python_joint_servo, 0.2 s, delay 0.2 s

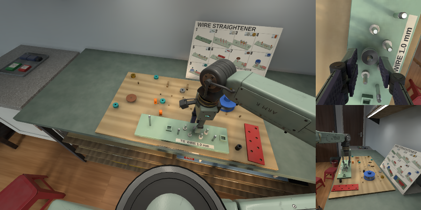R joints 83 103 -82 135 -75 86 -47, 549 -75 835, 0 0 -100, -99 -17 0, 33. Torso joints 592. Base. Camera 230 16 1316, 62 13 -77, 21 -98 0
arm.servo_j([1.442, 1.805, -1.436, 2.362, -1.313, 1.495, -0.813])
arm.gripper.move(0.033)
torso.move(0.592)
base.move(0.000, 0.000, 0.000)

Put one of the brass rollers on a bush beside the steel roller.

arm.servo_j([1.183, 1.872, -1.440, 2.212, -1.253, 1.492, -0.613])
arm.gripper.move(0.036)
